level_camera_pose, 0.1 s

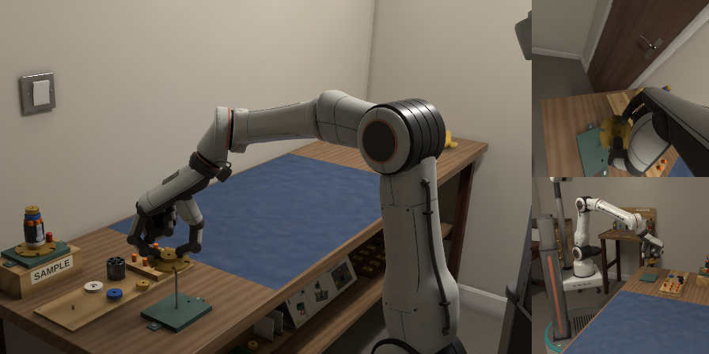R -179 575 1143, 4 100 -2, -100 4 -8, 15, tips 24 41 155, 26 90 156, 9 64 89, -14 61 79, -31 60 72. Base. Camera 703, 1 33 95, 100 -3 0
R455644536504600498400504492015t500500500i500500500m500500500r500500500l500500500 B500500500

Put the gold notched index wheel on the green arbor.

R459645536505600497400505492000t502520491i503482490m500499500r499500500l501500500
